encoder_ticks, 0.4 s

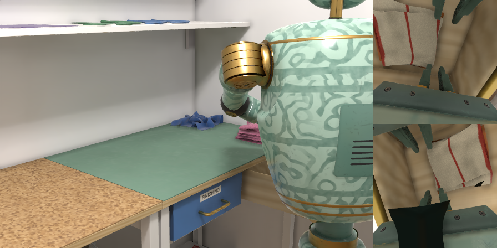R joints 31 30 -43 95 94 -121 -47, 381 -184 718, -25 14 -96, 77 63 -11, 20. L joints 72 -6 -112 84 91 -78 69, 307 -100 720, -8 -7 -99, -77 -63 11, 19. Torso joints 304. Base. Camera -1007 580 1312, 95 -17 -24, -18 -98 0
2399,2395,1556,3130,3119,675,1514,20,2867,1977,772,3001,3078,1164,2837,19,304,0,0,2048

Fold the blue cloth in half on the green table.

2430,2425,1546,3199,3177,644,1582,23,2925,1987,786,3070,3116,1121,2893,23,304,0,0,2048
